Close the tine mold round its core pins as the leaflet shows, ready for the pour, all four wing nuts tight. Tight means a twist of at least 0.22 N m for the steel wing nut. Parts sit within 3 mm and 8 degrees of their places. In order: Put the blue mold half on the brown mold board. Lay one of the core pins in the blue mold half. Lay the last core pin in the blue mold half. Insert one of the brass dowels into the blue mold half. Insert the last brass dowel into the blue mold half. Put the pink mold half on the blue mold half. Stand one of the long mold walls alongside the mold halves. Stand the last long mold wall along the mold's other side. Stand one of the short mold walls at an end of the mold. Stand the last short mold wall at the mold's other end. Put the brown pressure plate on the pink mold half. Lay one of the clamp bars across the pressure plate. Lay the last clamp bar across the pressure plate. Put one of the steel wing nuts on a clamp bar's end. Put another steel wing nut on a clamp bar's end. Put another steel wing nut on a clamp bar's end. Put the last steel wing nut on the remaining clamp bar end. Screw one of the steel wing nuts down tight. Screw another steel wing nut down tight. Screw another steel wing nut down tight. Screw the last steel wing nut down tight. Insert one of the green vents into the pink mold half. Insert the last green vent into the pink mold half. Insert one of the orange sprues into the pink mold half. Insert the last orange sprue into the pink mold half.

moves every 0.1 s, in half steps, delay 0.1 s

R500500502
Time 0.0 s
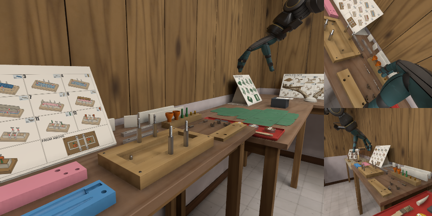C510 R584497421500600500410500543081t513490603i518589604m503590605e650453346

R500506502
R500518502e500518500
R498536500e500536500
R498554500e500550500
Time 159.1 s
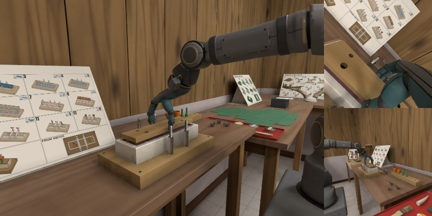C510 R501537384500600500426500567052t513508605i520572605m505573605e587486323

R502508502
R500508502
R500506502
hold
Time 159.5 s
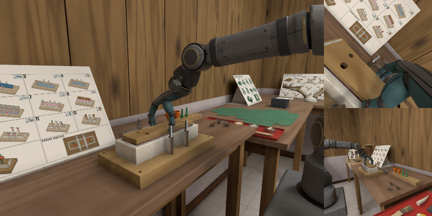C510 R502538384499600499426500567052t513508605i520572605m505573605e587486324

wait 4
R502502502
hold
hold
Rt500513499i500493500m500494499
Rt500504500i500498500m500498500
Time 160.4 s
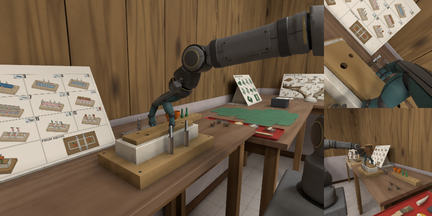C510 R502539384499600499426500567052t513508605i520573605m505573605e587486324

Rt500499500i500501500m500501500
Rt500499500i500501500m500501500
Rt500499500i500502500m500502500
Rt500498500i500503500m500503500
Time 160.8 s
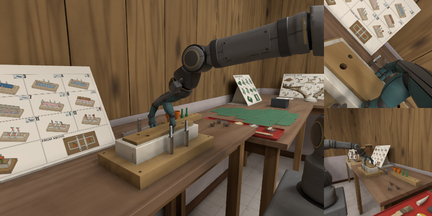C510 R502539384499600499426500567056t513505604i520574605m505574605e587486324

Rt500494500i500506500m500507500
Rt500493500i500504500m500508501
Rt500495500m500508501
Rt500498500
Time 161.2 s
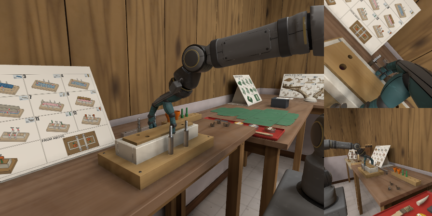C510 R502539384499600499426500567067t513500605i520579606m505579605e587486324

R500500502m500504500
R500494502
R500484504m500501500
R500476504m500497500
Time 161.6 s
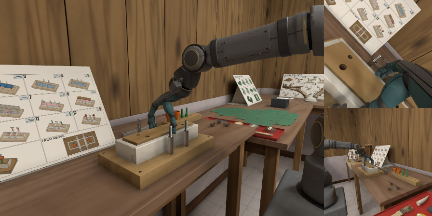C510 R502538384499600499426500567070t512498605i520579606m505584605e587486323

R502476502m500496500
R502484502
hold
hold
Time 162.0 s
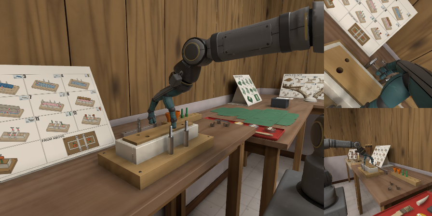C510 R502535384499600499426500567069t512498605i520579606m505580605e588486324

R500498502
hold
R498498504t500502500i500498500m500497500
R487488511t500508500i500492500m500492500
R468478521t500511500i500489500m500488500
R440476540498500502500t500511500i500489500m500488500
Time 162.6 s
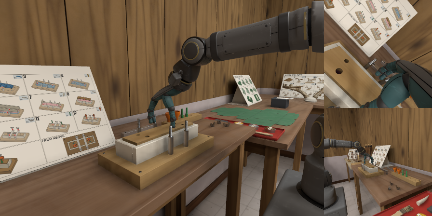C510 R501534385499600499426500567063t513501605i520576606m505577605e587486324

R417482562496500504500t500511500i500490500m500490500e417512560
R409494587493500507500t500504500i500495500m500495500
R418506608491500509500t500503500i500497500m500497500
R447520623489500511500t500499500m500499500
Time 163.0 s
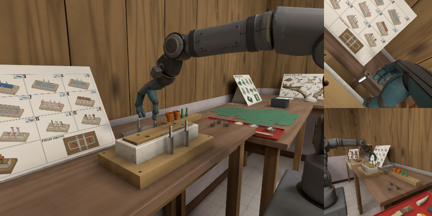C510 R489531393498600497426501567038t513513605i520564606m505564605e574487333

R477536626491500511500t500505499i499496499m500497499
R499560604493500509500t500502500i500499500m500499500
R510578577495500508500t500504500i500498500m500498500
R510580543495500506500t500501500i500501500m500501500
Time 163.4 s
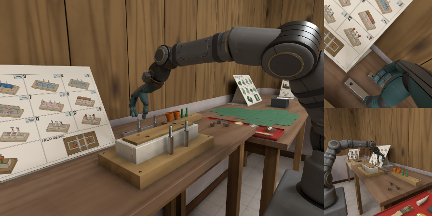C510 R482536413493599492426501567033t513516604i520561605m505562605e564490349

R508568521
R503542508m500501500
hold
R502506502
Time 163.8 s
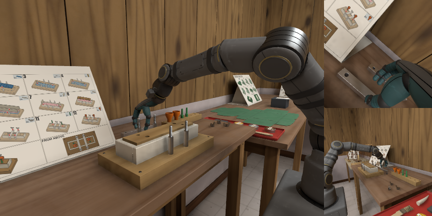C510 R483549419491599489426501567032t513517604i520562605m505562605e562492352

hold
hold
hold
hold
R502512502
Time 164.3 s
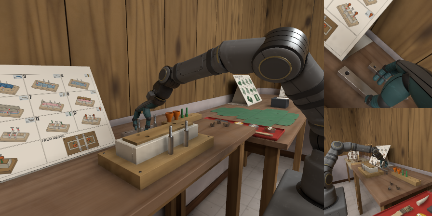C510 R483550419491599490426500567032t513517604i520562605m505562605e562492352

R500524502
R500536502
R500536500
R502524500
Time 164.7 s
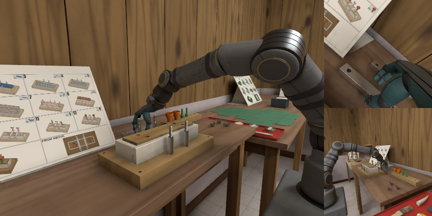C510 R483554419491599490426500567032t513517604i520562605m505562605e561492352

hold
R502502502
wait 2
Rt500505500i500496500m500495500
hold
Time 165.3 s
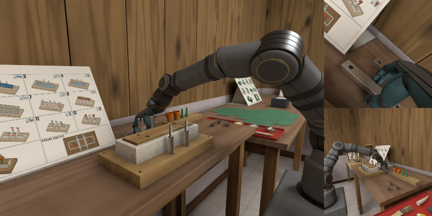C510 R483556419491599490426500567032t513517604i520562605m505562605e561493352

Ri500496500m500495500
Rt500504500i500496500m500495500
Ri500496500m500495500
Rt500504500i500495500m500495500
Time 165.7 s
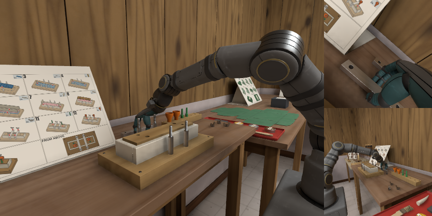C510 R483556419491599490426500567022t513522604i520557605m505556605e561493352

Rt500504500i500495500m501500500
Rt500499500i500497500m500501500
Rt500506498i500498499m500496498
Rt501514496i499494498m499492497
Rt502519493i499492497m499490496
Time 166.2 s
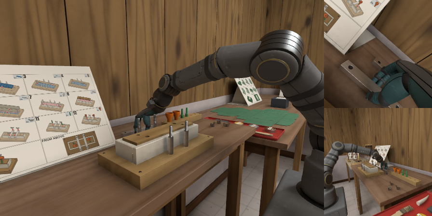C510 R483556419491599490426500567017t513524604i520553605m505553605e561493352

Rt502518494
Rt502518494i498491497
hold
hold
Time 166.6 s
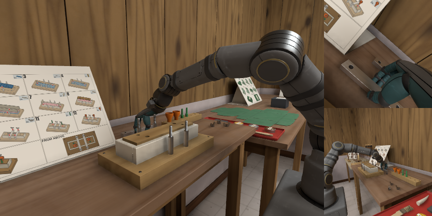C510 R483556419491599490426500567015t513525604i520553605m505553605e561493352

hold
hold
R502494502
R502490502
R500484500
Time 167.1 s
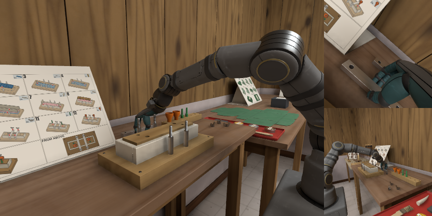C510 R483556419491599490426500567015t513525604i519553605m505553605e561493352

R500484500
hold
hold
hold
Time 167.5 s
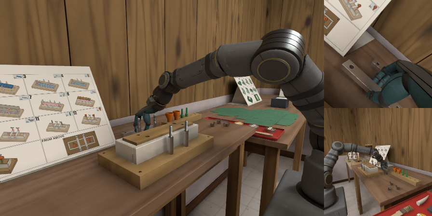C510 R483554419491599490426500567015t513525604i519553605m505553605e561493352

hold
R502478502500496502500
R502456502500488500500t501518494
R502424502502468500500
R502406498504450498500
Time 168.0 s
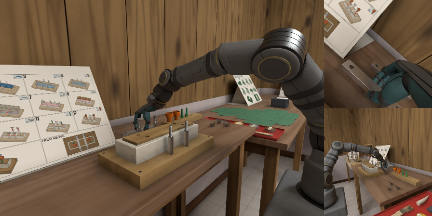C510 R483551419491599489424500565015t513525604i519553605m505553605e562492353

R503390492504438500500
R508388483504432500500
R514398463504430498500
R522412442502430498500
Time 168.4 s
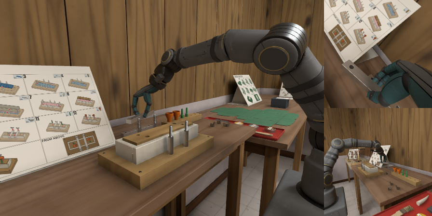C510 R483534417495599490407499537015t513525604i519553605m505553605e566487360

R528428420500430498500e524482502
R532438409500430498500
R532446403500430498500
R532454401498430498500e515490489
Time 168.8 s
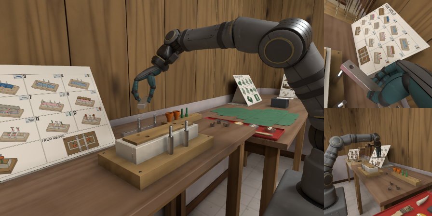C510 R488520405500600491400500496015t513525604i519553605m505553605e571484361

R531472397496430498500e512492485
R529496396494430497500
R524530408494432497500
R520558428494434497500e483512486
